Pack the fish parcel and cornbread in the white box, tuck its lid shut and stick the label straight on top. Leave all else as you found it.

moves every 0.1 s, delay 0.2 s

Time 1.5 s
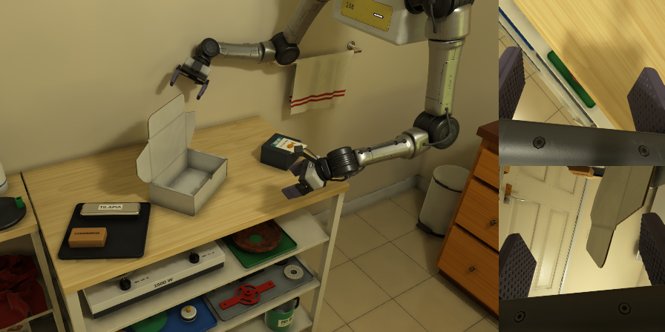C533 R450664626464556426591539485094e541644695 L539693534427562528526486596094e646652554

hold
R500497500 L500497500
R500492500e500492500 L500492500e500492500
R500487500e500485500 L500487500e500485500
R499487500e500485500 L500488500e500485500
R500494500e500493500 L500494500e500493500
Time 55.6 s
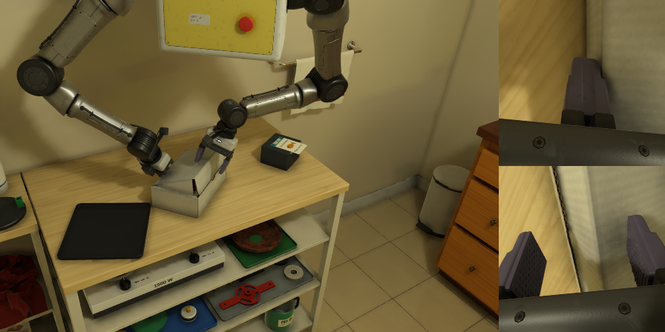C533 R478694551465591479409472530074e569635591 L440711564524587544588500452000e365620544

R493500503503500509500
R494499502502500506500
R497500501
hold
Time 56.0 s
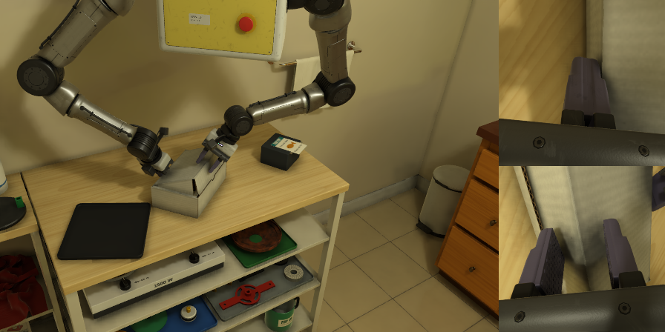C533 R474694553445582485418450527035e573636587 L440711564524587544588500452000e365620544

R499503501500501501500
R500505500501501502500
R500507500501500503500
R501507500501500504500
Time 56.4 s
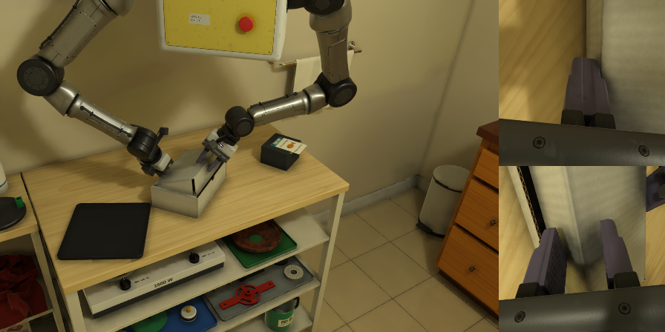C533 R473694553442580486420447527033e574636586 L440711564524587544588500452000e365620543

R500506500
hold
hold
hold
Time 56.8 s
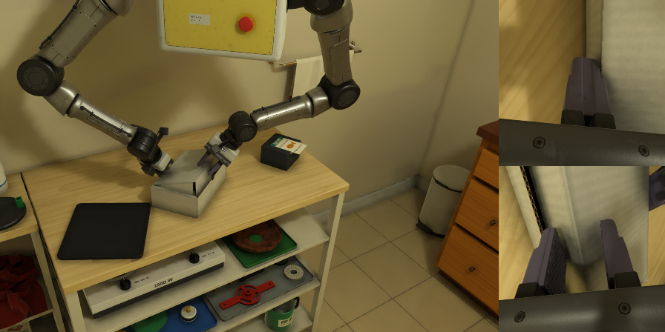C533 R474697553439578488422443526034e576637583 L440711564524587544588500453000e365620543

R500502500499499496512 L499500499
R502503500497499492517 L498500498
R503504499495500486500
R505505498494500482500
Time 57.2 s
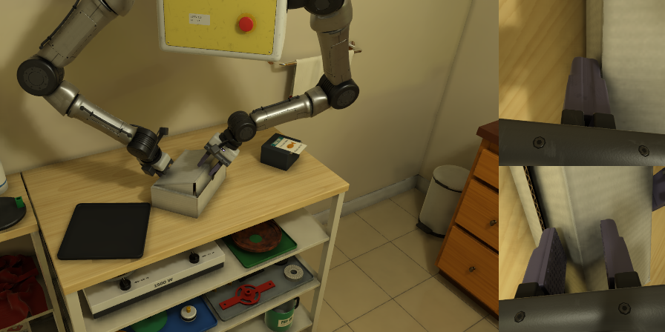C533 R474697553442580487420446526034e575636584 L439711564524587544588500453000e365620543

R505505498494500481500 L499500501500499500500
R505506498494500480500
R503508499493500481500
R503510499494499482500
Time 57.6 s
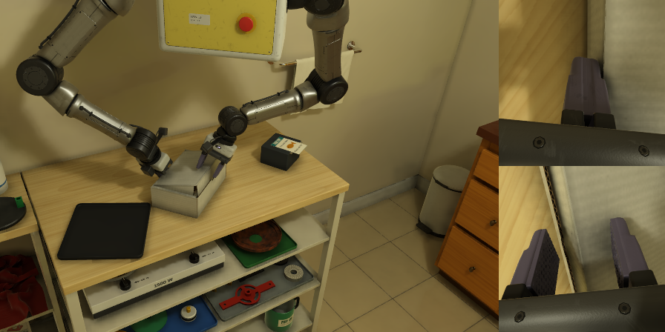C533 R476699552463591480409470530051e568636590 L439711564523587544588500453000e365620543

R503513498496499486500
R502514497497500491500
R501509497
R500500499499500498500 L499499500500500500540
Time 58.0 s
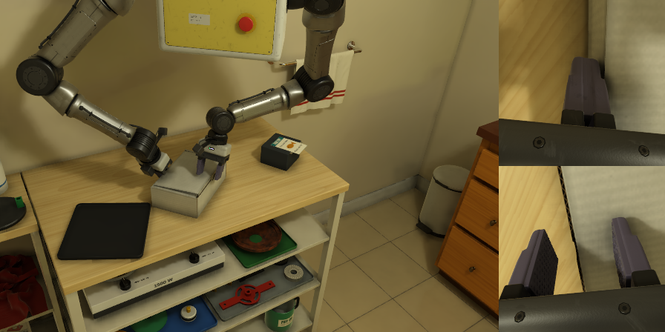C533 R477704551485595473405494530051e558636593 L439711564523587544588500453000e365620543

R501480499 L492492499
R502462501500501501490 L485483497
R510465507502506509500 L484477496
R519478513503512517500 L489474494
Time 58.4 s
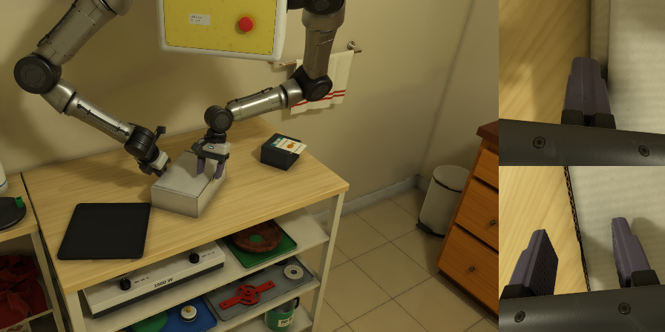C533 R478699551487595471405497531051e556636594 L437709564523587544588500453000e363618543

R526489518505517522500 L494473492500500500494
R527495521507518524500 L496474489
R531498523510518523500 L502479484499498501500
R534499525514518522500 L509484479498496501500
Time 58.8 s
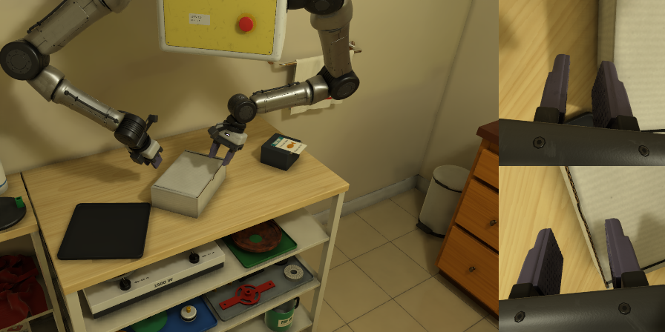C533 R484691556464591480414476545041e577632592 L432699561523587544588500453023e356610544

R537499526518517520500 L512486477498495501500
R539499527521516518500 L511486476499495502500
R539499525521512513500 L510487479499496502500
R537500522520508508500 L509489482499496501500
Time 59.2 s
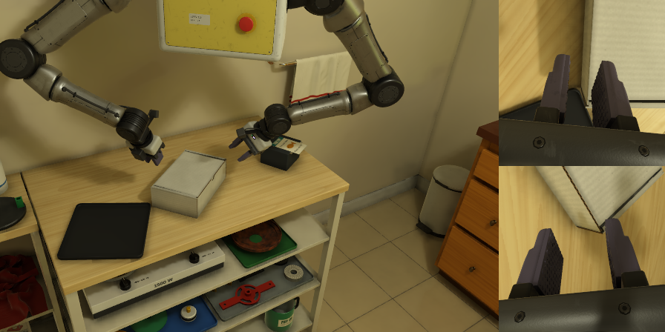C533 R500690568433573514444438555041e604626569 L435690552519588543591500458018e356608539

R532499521519506505500e510490441 L507491486499497501500
R527500515516504502500e503493452 L506493488499498501500
R521500512513502500500 L504494491499498501500
R517500512511501500500 L503495492499498501500
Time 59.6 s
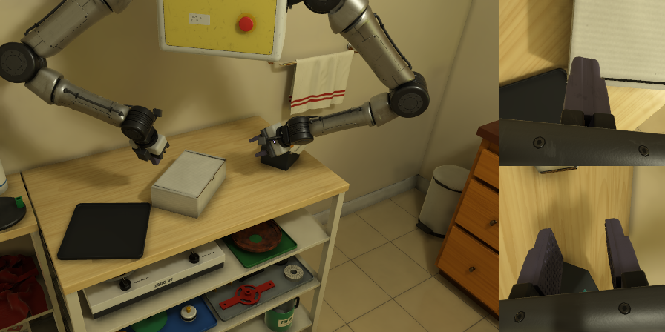C533 R515689578428557540458418540041e615621542 L439685544515589542593501463000e359608533

R516500510511500499500 L504495491
R516500510511500499500 L504495491500498501500
R522501513513499497500e467506442 L505494490499498501500
R536502519518496492500 L506491486499497501500
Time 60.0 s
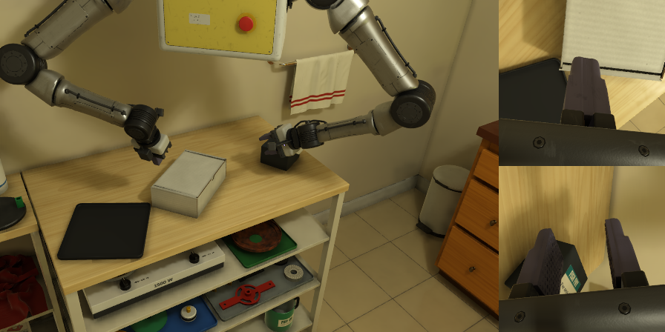C533 R523689583429549550458413525041e612620524 L441683541513590542594502465000e360609529

R546500525523491489500 L507491487499497500500
R547500526523487486500 L504495492
R543501525519484484500
R542502524515481482500 L501500501
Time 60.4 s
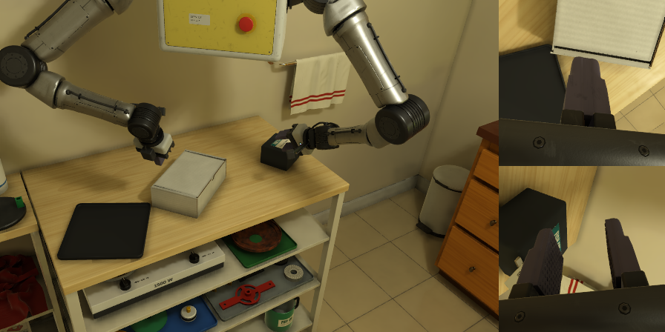C533 R536690589429544555448414501041e600622505 L443680536511591541595503469000e362609525

R538502520511481482500
R528502515507485485500
R518502509504490490500
R508501504
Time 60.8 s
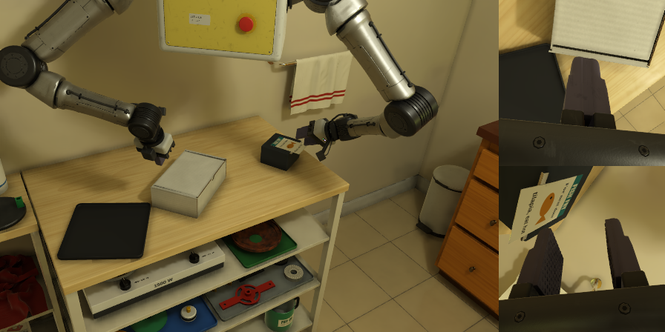C533 R555690600427551545433436464041e607620514 L444679535511591541595502469000e363609524

R502500501500499499500
hold
hold
R501503500496503504500
